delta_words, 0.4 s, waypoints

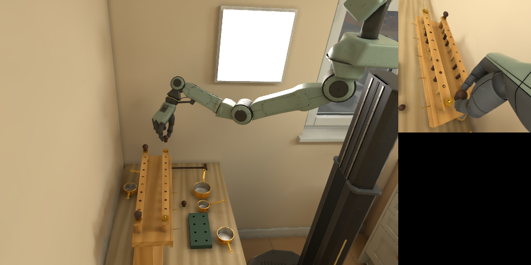R -128 748 1222, 2 100 -1, -61 0 -79, 12, tips 20 34 149, 21 77 150, 8 53 78, -13 51 69. Base. Camera 1147, 3 51 86, 100 -5 0

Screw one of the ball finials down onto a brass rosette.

R right 1 down 29 near 5 tipaway 1 ccw 5 tipleft 1 close 12t500503500i500497500m500500504r500499504 B500500500
